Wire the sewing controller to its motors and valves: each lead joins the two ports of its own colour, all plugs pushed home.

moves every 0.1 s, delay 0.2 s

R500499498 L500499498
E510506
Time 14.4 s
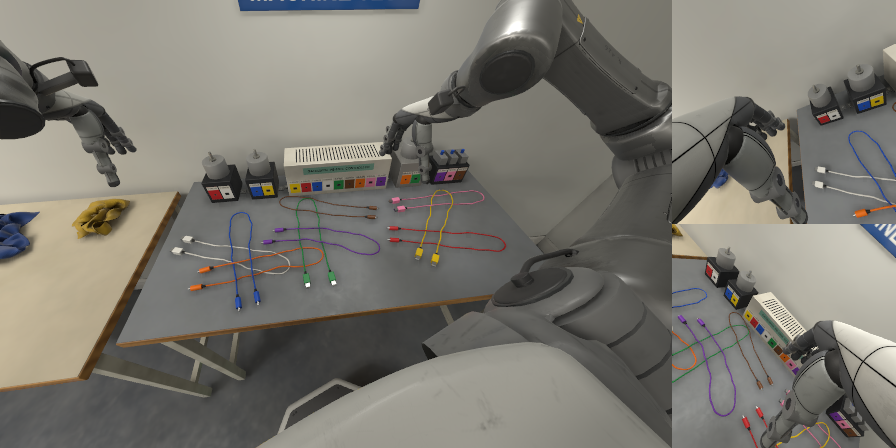C548 R534564355500600500455500589104t509490633i525612635m507613635r489613631e626546323 L395559346500600500545500411104t509510633i525388635m507387635r489387631e356535254 E474548

E535519
E566536
E589548
E592550
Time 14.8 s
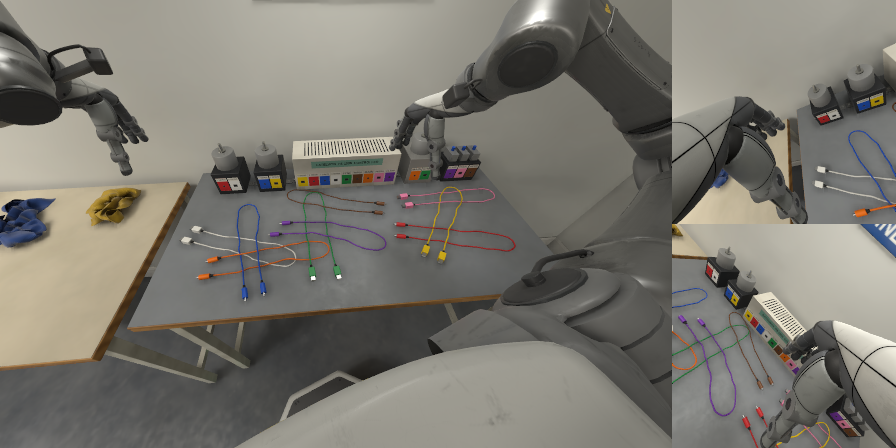C550 R542563352500600500461500592104t509490633i525612635m507613635r489613631e632545314 L403558354500600500539500408104t509510633i525388635m507387635r489387631e358534264 E478550

E572539
hold
hold
hold
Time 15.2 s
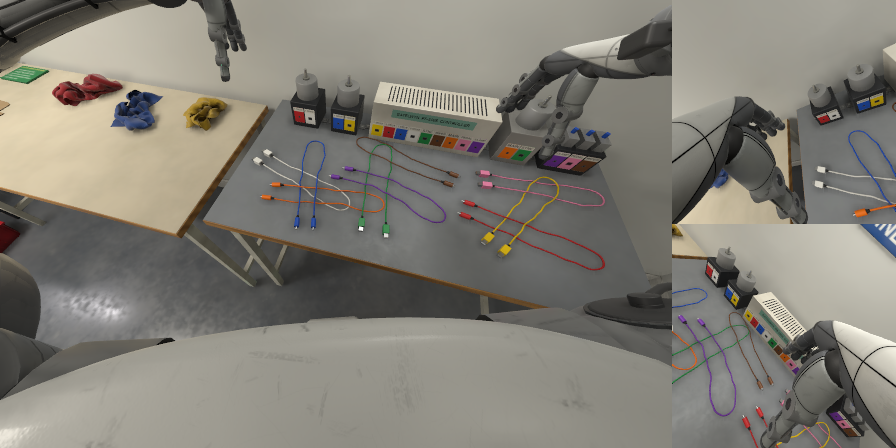C561 R581560334500600500495500600104t509490633i525612635m507613635r489613631e652542267 L451555383500600500505500400104t509510633i525388635m507387635r489387631e377531314 E498561

hold
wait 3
Rm500499500
Ri497500500m499484499r500491501
Ri494500500m498457486r499460495
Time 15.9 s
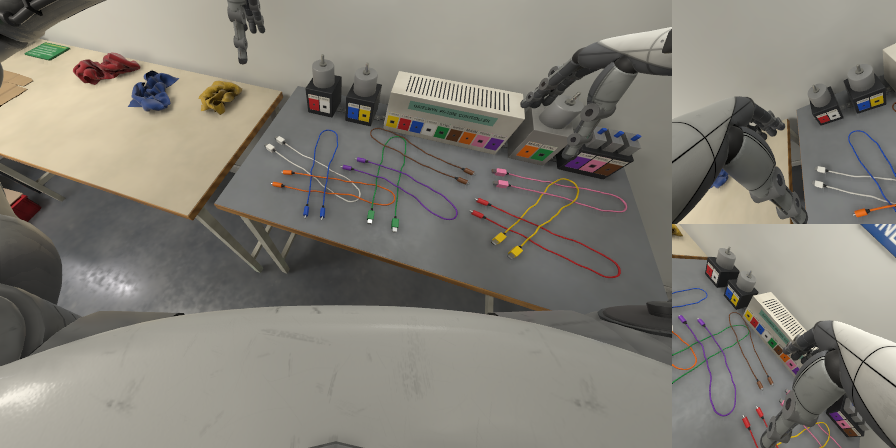C562 R585560331500600500499500600104t509490633i525612635m507613635r489613631e653542261 L456554385500600500501500400104t509510633i525388635m507387635r489387631e381531319 E500562

Ri493500499m499441461r500434467
Ri494500499m501453449r500443446
Rm502478460r502471451
Rm501495481r501494473
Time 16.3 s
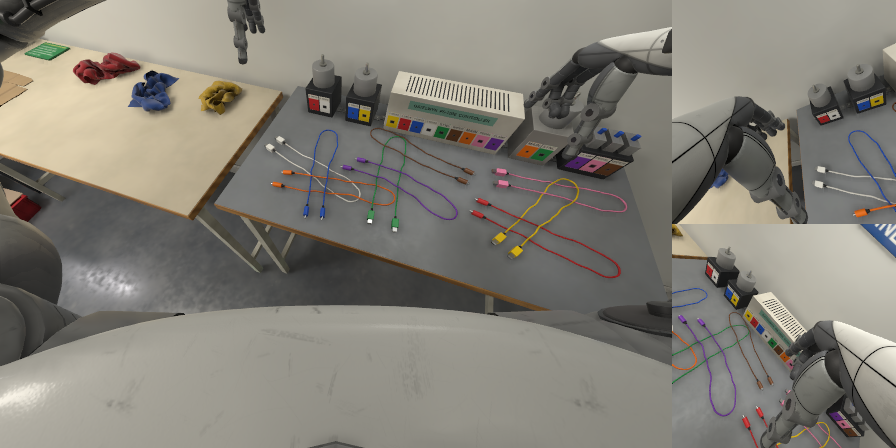C562 R585560331500600500499500600079t509490633i519612635m505559610r487557614e653542261 L456554385500600500501500400104t509510633i525388635m507387635r489387631e381531319 E500562

Rr501500490
Rr500501495
Rr500501497
Li499500500m500504500
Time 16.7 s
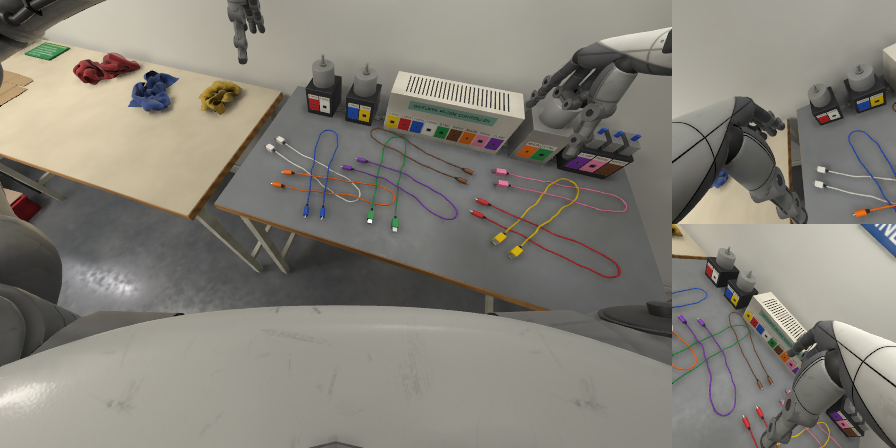C562 R585560331500600500499500600074t509490633i516612634m507547581r489543574e653542261 L456554385500600500501500400104t509510633i525388635m507387635r489387631e381531319 E500562

Rm500500499r500500499 Li497500500m499525496r499517501
Li494500500m499554477r499546491
Li493500500m500557458r500566460
Lm501536454r501550443
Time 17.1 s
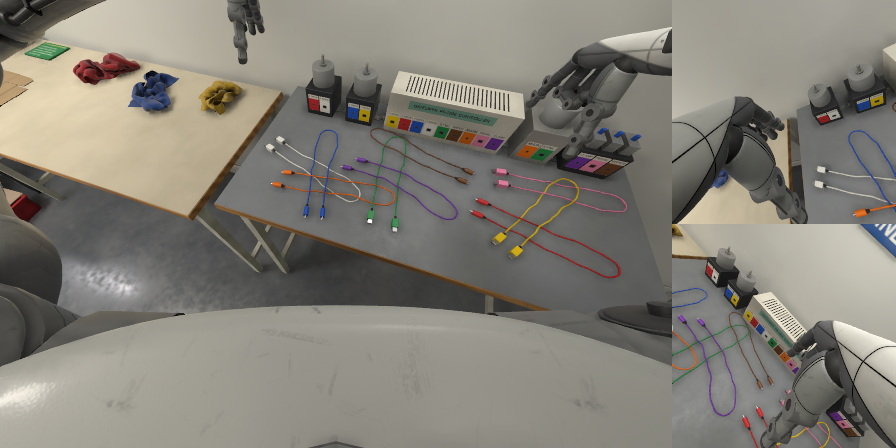C562 R585560331500600500499500600074t509490633i516612634m506547580r489544572e653542261 L456554385500600500501500400099t509510633i523387635m506403634r488396632e381531319 E500562

Lm501514471r502523452
hold
Lm500502493r500500493
hold
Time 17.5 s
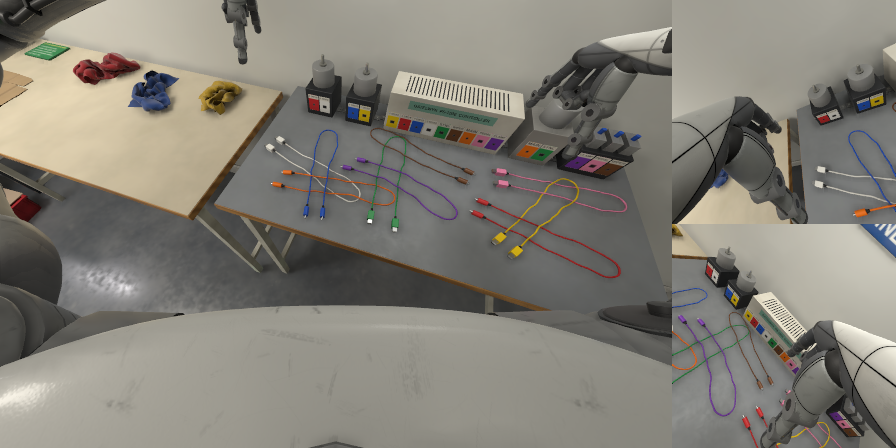C562 R585560331500600500499500600074t509490633i516612634m506547580r489543571e653542262 L456554385500600500501500400073t509510633i517389635m506452586r489457576e381531319 E500562

hold
L499499500501501500500m500500499r500500499
L499497503503502501500
L499495507507505503500
